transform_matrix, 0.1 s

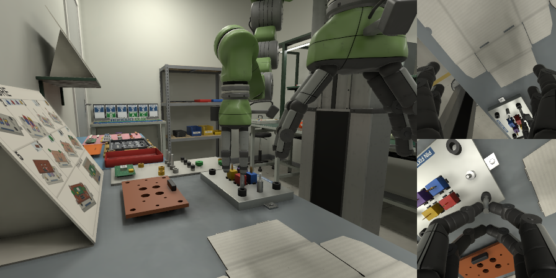R 417 153 86, 0 0 -100, 50 86 0, 5, tips 19 -11 146, 18 10 146, -18 5 144, -18 -7 144. L 404 398 173, 0 0 -100, 83 -56 0, 126, tips 18 74 147, 18 -74 147, -18 -74 147, -18 74 147. Base. Camera 661 585 228, -38 -91 -16, -92 39 -1
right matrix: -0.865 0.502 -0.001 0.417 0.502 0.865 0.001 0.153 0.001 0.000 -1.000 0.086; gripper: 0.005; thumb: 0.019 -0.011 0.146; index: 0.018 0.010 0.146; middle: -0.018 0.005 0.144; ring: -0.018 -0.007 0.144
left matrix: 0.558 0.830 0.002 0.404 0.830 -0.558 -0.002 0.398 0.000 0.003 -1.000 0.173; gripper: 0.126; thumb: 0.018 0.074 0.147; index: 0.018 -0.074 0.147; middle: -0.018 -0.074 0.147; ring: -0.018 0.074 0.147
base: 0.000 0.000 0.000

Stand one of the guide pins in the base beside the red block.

right matrix: -0.865 0.502 -0.001 0.417 0.502 0.865 0.002 0.153 0.002 0.001 -1.000 0.079; gripper: 0.000; thumb: 0.019 -0.004 0.143; index: 0.018 0.001 0.142; middle: -0.018 0.000 0.142; ring: -0.018 -0.002 0.142
left matrix: 0.558 0.830 0.002 0.404 0.830 -0.558 -0.001 0.398 0.000 0.003 -1.000 0.174
